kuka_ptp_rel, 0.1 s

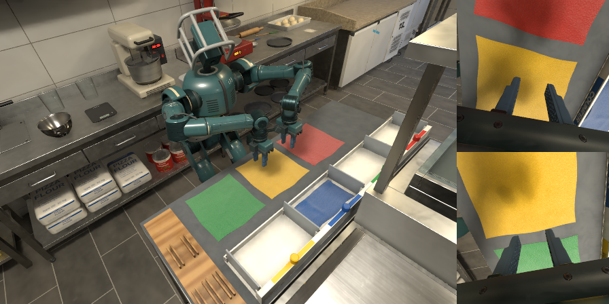R joints 107 26 -103 93 -76 84 155, 474 -86 126, 2 -1 -100, 100 1 2, 40. L joints 102 27 -97 93 -81 88 155, 477 88 123, 2 0 -100, 100 0 2, 40. Torso joints 355. Base. Camera 1043 -642 876, -62 43 -65, 63 77 -9

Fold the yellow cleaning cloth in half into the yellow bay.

R: PTP_REL {A1 -0.06, A2 0.11, A3 0.21, A4 0.00, A5 0.47, A6 0.18, A7 -0.11}
L: PTP_REL {A1 0.05, A2 0.03, A3 0.05, A4 0.45, A5 0.03, A6 0.01, A7 0.42}
